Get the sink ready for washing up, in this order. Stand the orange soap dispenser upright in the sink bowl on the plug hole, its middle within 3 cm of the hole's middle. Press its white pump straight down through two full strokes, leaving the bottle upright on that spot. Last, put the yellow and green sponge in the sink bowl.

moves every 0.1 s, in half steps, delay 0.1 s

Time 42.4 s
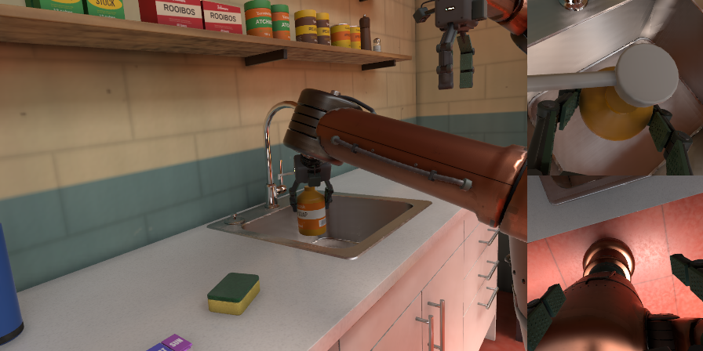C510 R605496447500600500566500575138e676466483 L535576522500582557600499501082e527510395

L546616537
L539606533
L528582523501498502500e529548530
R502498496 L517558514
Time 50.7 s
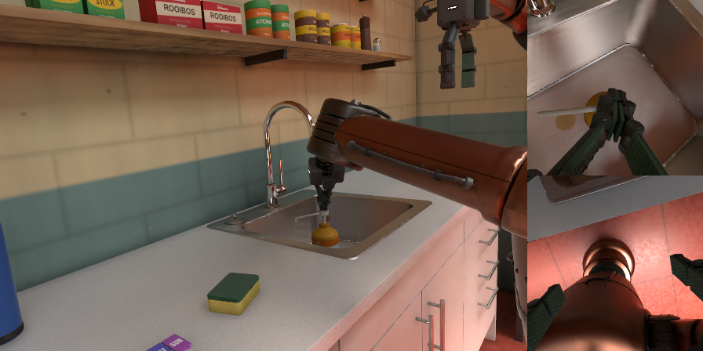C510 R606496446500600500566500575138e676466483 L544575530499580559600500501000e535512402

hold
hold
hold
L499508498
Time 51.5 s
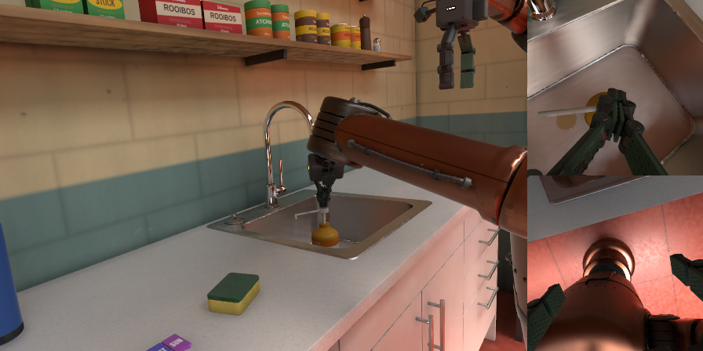C510 R605496446500600500566500575138e676466483 L544572529500581558600500501000e536511402

L477432449493504501500e474448461
L462452416487508501500e452452444
L448472391484510500500e432462421
L441484374482510500500e427466415
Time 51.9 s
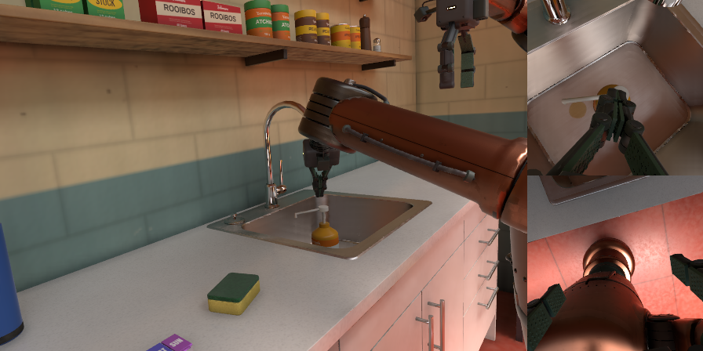C510 R606496446500600500566500575138e676466483 L539561521501584554600500498000e532503397

L439490368480512499540e429472408
L437488367480512499540e436472408
L439490365479512500540
L439490365480512501540
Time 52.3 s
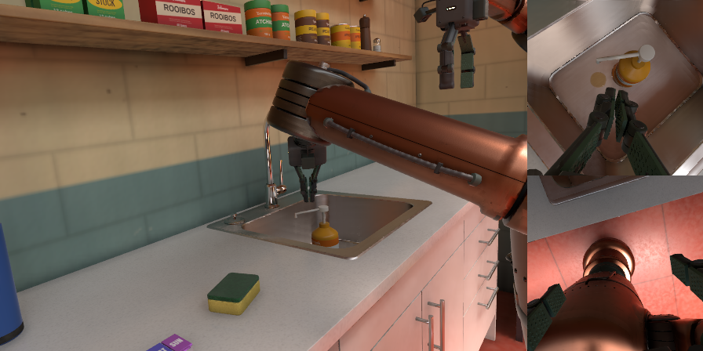C510 R605496446500600500566500575138e676466483 L529560499504589546600500492007e520498381

L439490365480512501540
L437490367479512503540e461484409
L439490365479512503540e468482414
L439490365479512503540e472484413
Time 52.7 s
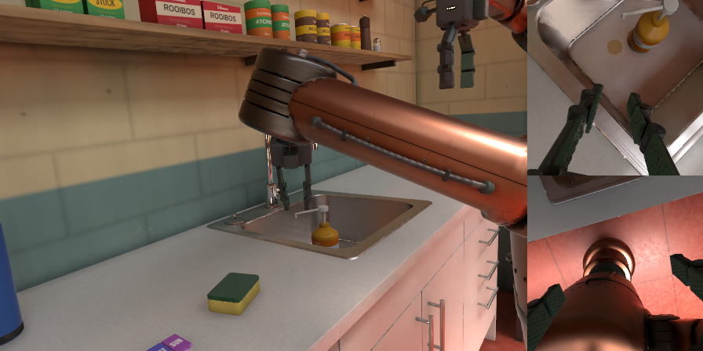C510 R605496446500600500566500575138e676466483 L518558477505593536599500485042e511495365

L439488365479512503540e475488413
L437488367479512503540e480488416
L437488367479512503533e482494418
L437490367479512503500e486494420
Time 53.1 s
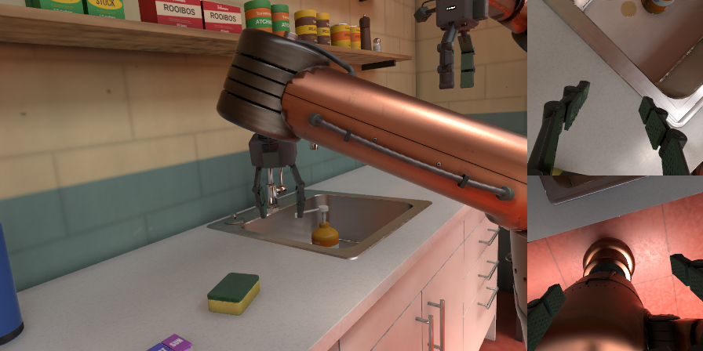C510 R605496446500600500566500575138e676466483 L508556455505597525598500479078e507492350

L437490367480512504500e490492418
L437490367480512504500
L437488367480512504500
L437490367480512504500
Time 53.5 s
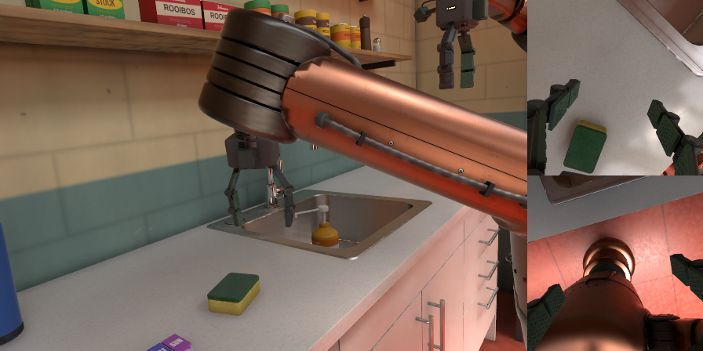C510 R605496446500600500566500575138e676466483 L496554430504599513596500471098e504491332

L439492368481512506500e500500423
L444500377481512506500e502500432
L451510394484510506500
L467520428487506503500
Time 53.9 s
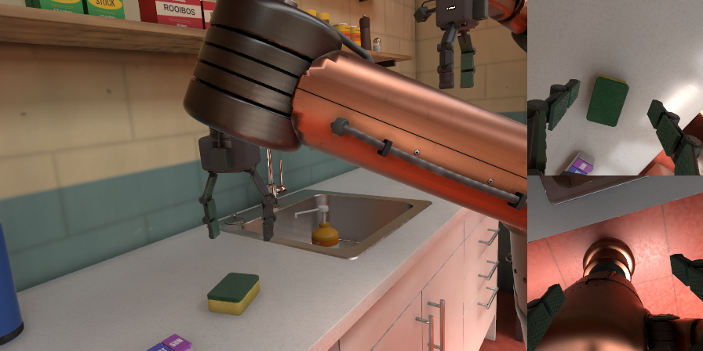C510 R605496446500600500566500575138e676466483 L487553412502600505594500465098e504491322

L482526460
hold
L499508496
hold
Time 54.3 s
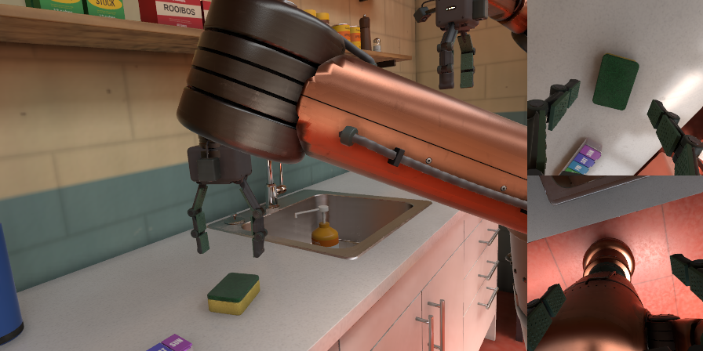C510 R605496446500600500566500575138e676466483 L483557405501600500593500464098e503493317

hold
hold
L500516500
L499532498
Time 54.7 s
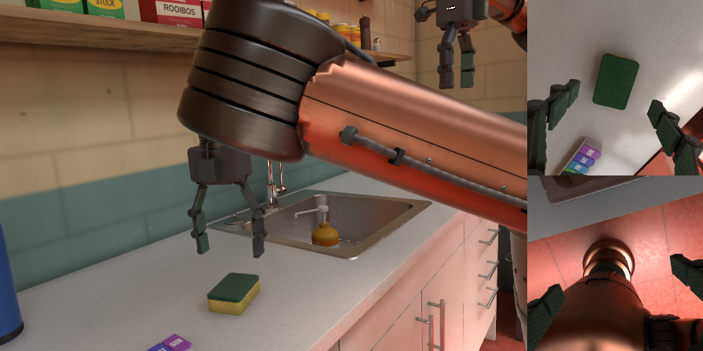C510 R605496446500600500566500575138e676466483 L483557405501600500593500464098e503493317

L499556498
L499570498
L499578498e490524498
L499578498500500500460e490524501
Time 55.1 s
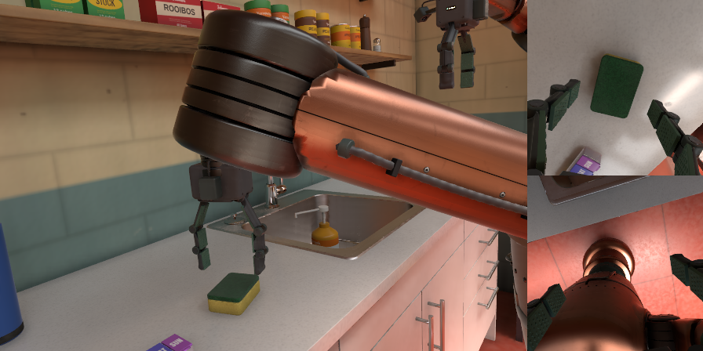C510 R605496446500600500566500575138e676466483 L483568405501600500593499464098e502497317

L499562498501500502460e493518498
L499544498501500502460e494514500
L500522500501500502460
L502510499500500500463
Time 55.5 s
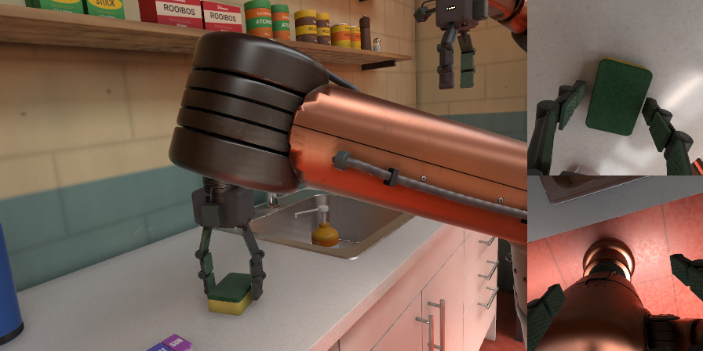C510 R605496446500600500566500575138e676466483 L483576404500600500593500464078e501499317

hold
L500500500
hold
L500496500
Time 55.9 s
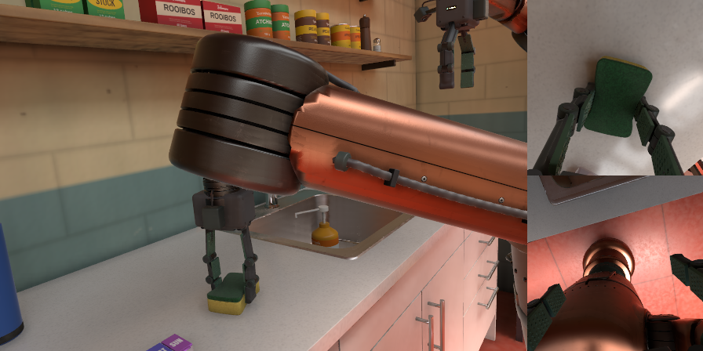C510 R605496446500600500566500575138e676466483 L483577404500600500593500464050e501500317

L500482500
L500464500
L500442500
L502434499
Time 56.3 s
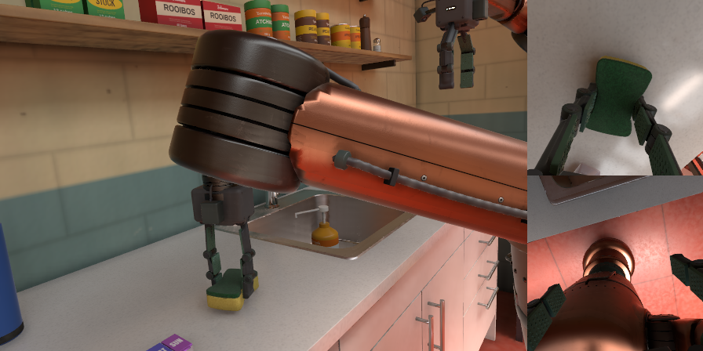C510 R605496446500600500566500575138e676466483 L483573404500600500593500464048e501499317

L502448499
L502472499
hold
hold
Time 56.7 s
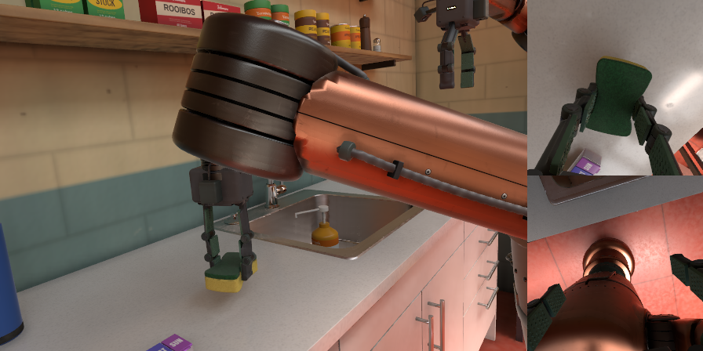C510 R605496446500600500566500575138e676466483 L483566404500600500593500464048e502497317

hold
L514498519
L530498543e502488538
L550496573e501486565
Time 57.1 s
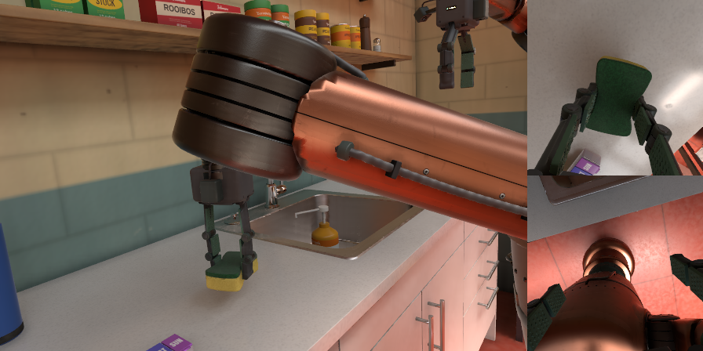C510 R605496446500600500566500575138e676466483 L484566406500600500593500464048e502496317

L564496595500498500500e504484584
L575496607e506488598
L579496612e511488604
L580496613e515492609
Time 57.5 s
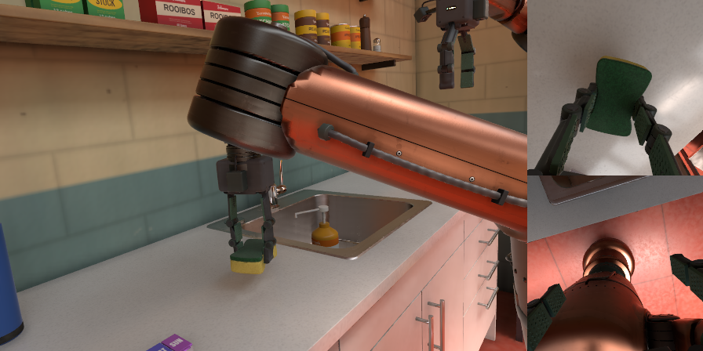C510 R605496446500600500566500575138e676466483 L494565421500600500593500465048e502494330

L580496613e522490608
L578496615
L578496615503498500500
L578496615
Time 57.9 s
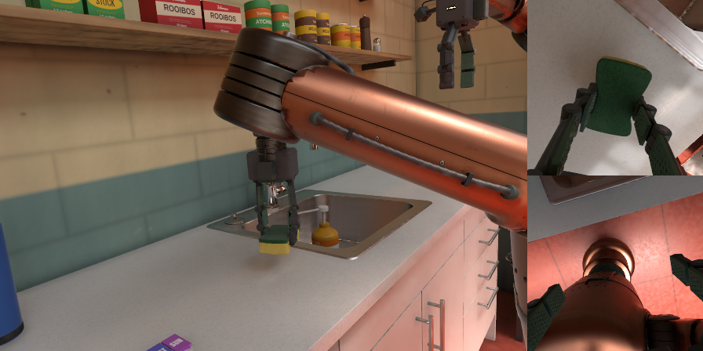C510 R605496446500600500566500575138e676466483 L508564440500600500594500465048e506493349

L580496613e546500611
L580494613e554502614
L580494613e563502612
L580496613501498502500
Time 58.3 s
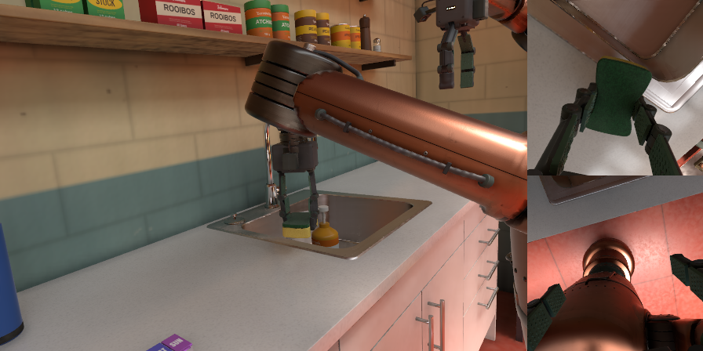C510 R605496446500600500566500575138e676465483 L521564460501600500594499466048e513493368

L578496615
L579498612
L579504612e593528607
L572528604e592540600
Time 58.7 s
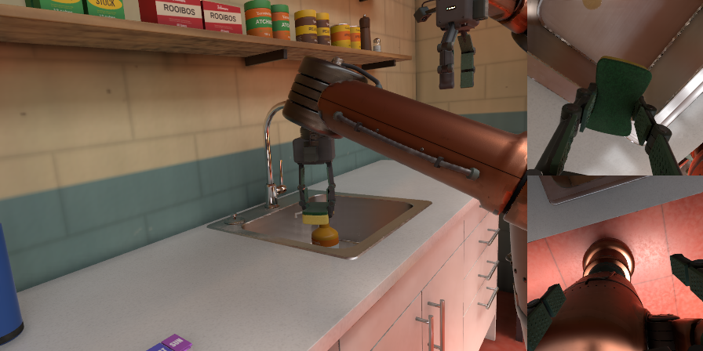C510 R605496446500600500566500575138e676466483 L534563479500600500594500466048e526496387

L564556592503498500500e583548587
L545592564e552560563
L524616537e519562537
L507630515e490566516
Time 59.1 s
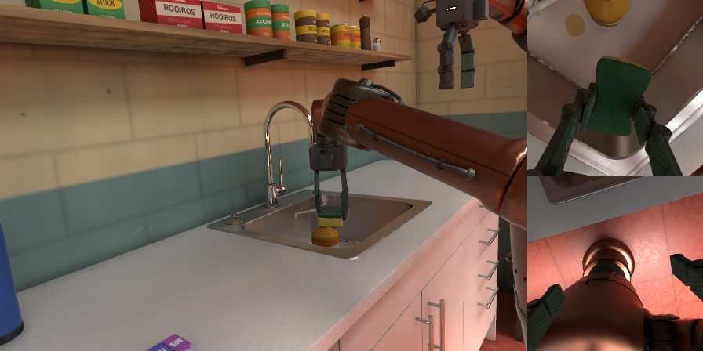C510 R606496447500600500566500575138e676466483 L545573493500600499594499467048e541504403

L501636504e484566512
L500640500e482568507
L500638500e488568508
L500626497e491566508
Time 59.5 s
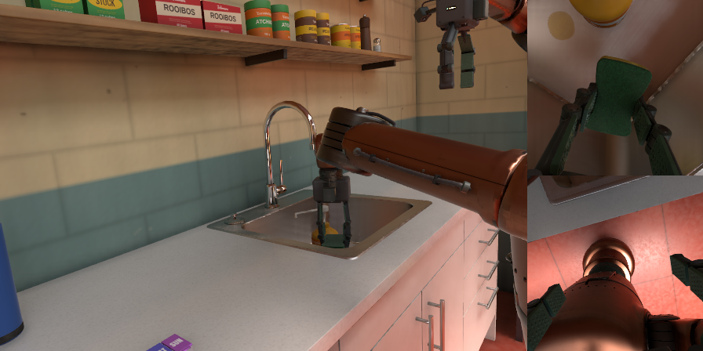C510 R605496446500600500566500575138e676466483 L545596495500600500594500467048e540515406

L500608497e497560508
L502584499e501548507
L500562500
L500542500
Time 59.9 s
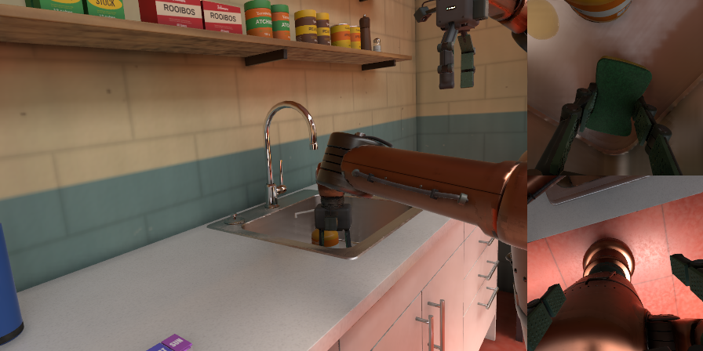C510 R605496446500600500566500575138e676466483 L545614494500600500595500467048e540525407

L500528500
L499516498
hold
hold
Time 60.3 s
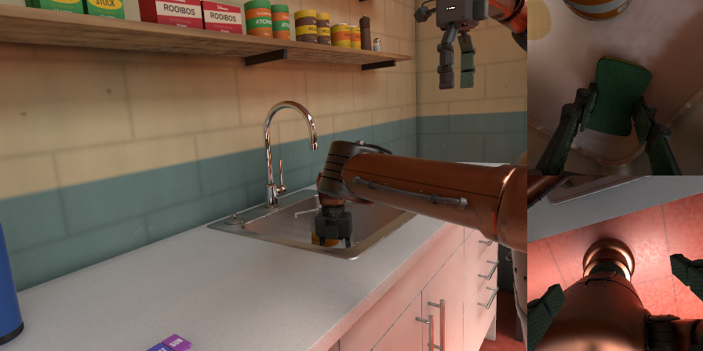C510 R605496446500600500566500575138e676465483 L545619494500600501594500467048e540529407

hold
L500500500500500500518
hold
hold
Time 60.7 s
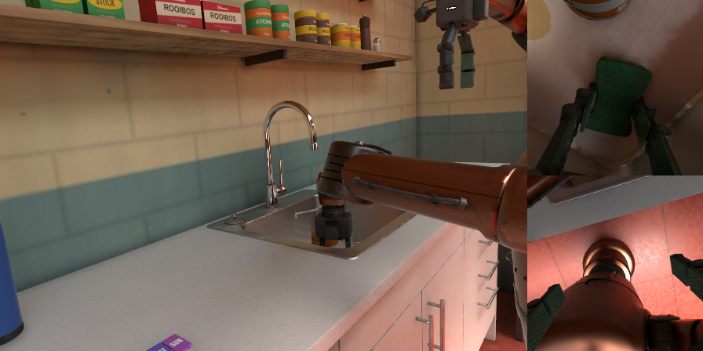C510 R605496446500600500566500575138e676465483 L545619494500600501594500467055e540529407

hold
hold
hold
L502496499500500500516
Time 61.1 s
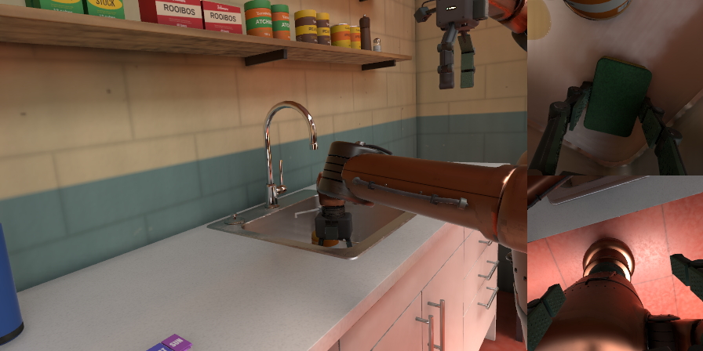C510 R605496446500600500566500575138e676465483 L545619494500600501594500467066e540529407

L502482499
L499464498
L499434498
L499408498e496444493
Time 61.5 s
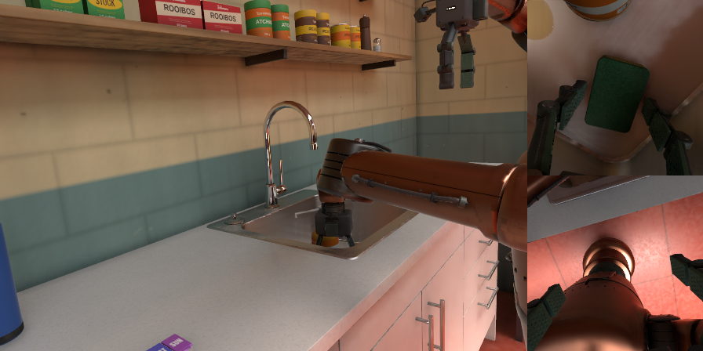C510 R605496446500600500566500575138e676465483 L545616494500600501594500467082e540528407

L500384500e500434494
L500374500e505430490
L502368499e509430492
L502368499e513436494
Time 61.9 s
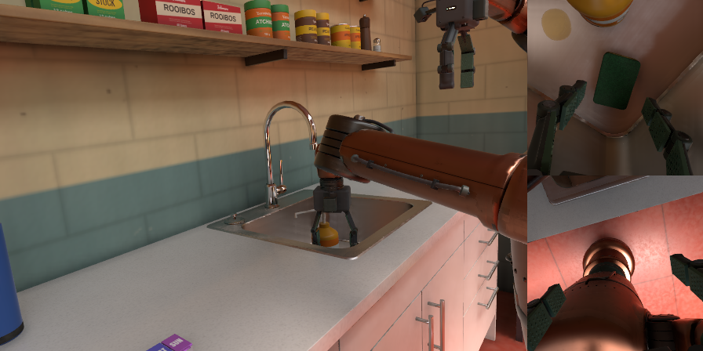C510 R605496446500600500566500575138e676466483 L545597495500600501594500467082e539518406

L502366499e521436497
L502368499
L500366500
L502370499
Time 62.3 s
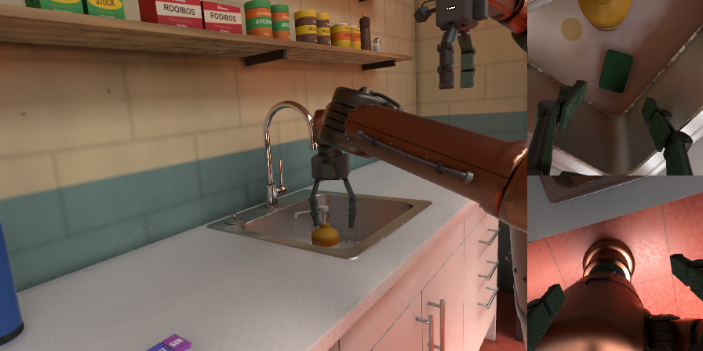C510 R605496446500600500566500575138e676466483 L545575494500600501594500467082e541507404

L502380499
L502396499
L500422497e538470510
L499448498
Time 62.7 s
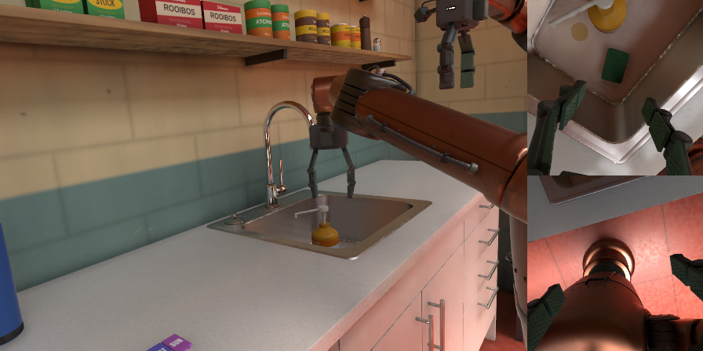C510 R605496446500600500566500575138e676466483 L545553494500600501594500467082e548498405

L499472498
L500488500
hold
hold
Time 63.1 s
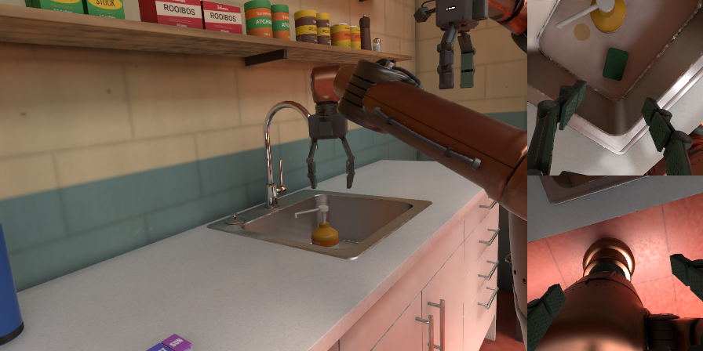C510 R605496446500600500566500575138e676466483 L545550494500600501594500467082e551497405

hold
hold
hold
hold
